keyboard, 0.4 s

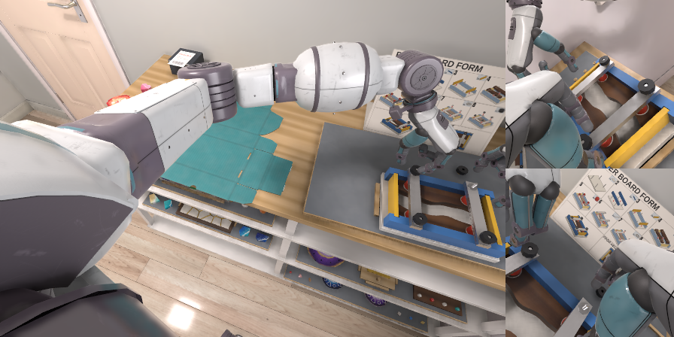R 603 531 338, 0 100 0, 5 0 100, 55, tips 22 6 153, 21 109 155, 9 54 93. L 433 532 400, 0 100 0, -86 0 52, 18, tips 21 -31 153, 23 -84 155, 9 -54 93. Base. Camera 676, 0 81 59, 100 0 0

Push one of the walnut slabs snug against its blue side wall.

R> x1 L> d23 f11 s13
